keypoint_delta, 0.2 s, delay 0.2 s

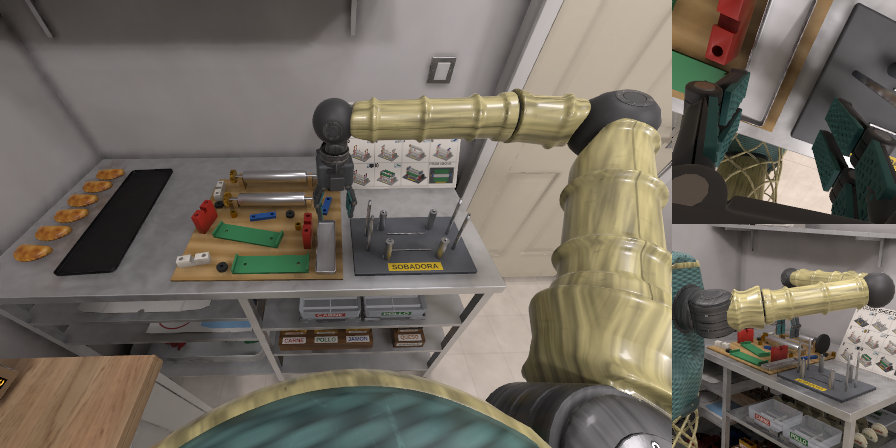R -3 472 522, 0 100 -1, 99 0 12, 64. Base. Head -19 45. Camera 1498, 0 71 70, 100 0 0

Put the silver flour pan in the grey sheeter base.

R500584500558501509444501489 B500500500
